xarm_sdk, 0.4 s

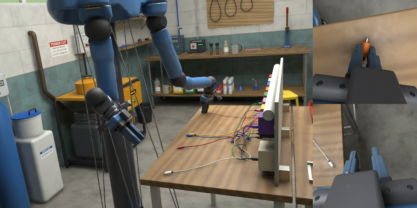R 392 -388 252, 65 20 -73, 30 -95 0, 28. L 96 651 15, -27 3 -96, 10 100 0, 13. Base. Camera 1128 -1192 681, -60 76 -27, 80 59 -10
right.set_servo_cartesian([392.1, -387.9, 251.8, 180.0, -43.0, 17.4])
right.set_gripper_position(257)
left.set_servo_cartesian([95.7, 650.9, 15.4, -180.0, -15.9, 174.4])
left.set_gripper_position(122)
base.move(0.0, 0.0, 0.0)

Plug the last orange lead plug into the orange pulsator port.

right.set_servo_cartesian([392.2, -387.4, 252.1, 179.9, -42.9, 17.4])
left.set_servo_cartesian([110.2, 642.9, 60.0, -180.0, -15.9, 165.8])
left.set_gripper_position(4)
